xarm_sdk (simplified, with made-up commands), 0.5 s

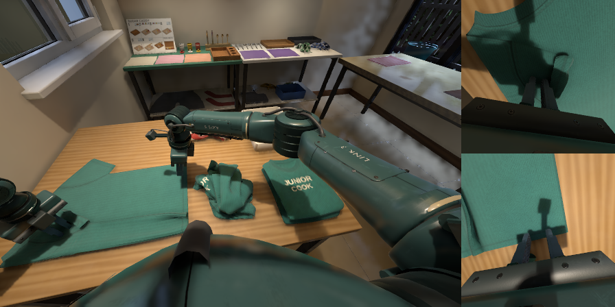R 509 101 848, 0 20 -98, 100 0 0, 31. L 365 438 817, 0 0 -100, 85 -52 0, 12. Base. Head -10 46. Camera 108 -14 1314, 68 -12 -72, -17 -99 0
right.set_servo_cartesian([509.0, 101.2, 848.0, -180.0, -11.6, 89.9])
right.set_gripper_position(238)
left.set_servo_cartesian([364.7, 438.3, 816.9, 179.8, 0.0, 58.4])
left.set_gripper_position(96)
base.move(0.0, 0.0, 0.0)
head.move(-9.9, 46.1)

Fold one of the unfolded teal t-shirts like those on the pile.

right.set_servo_cartesian([509.2, 101.3, 847.9, -179.9, -11.6, 89.9])
left.set_servo_cartesian([396.4, 419.5, 817.8, 179.9, 0.0, 58.4])
left.set_gripper_position(74)
base.move(0.0, 0.1, 0.0)
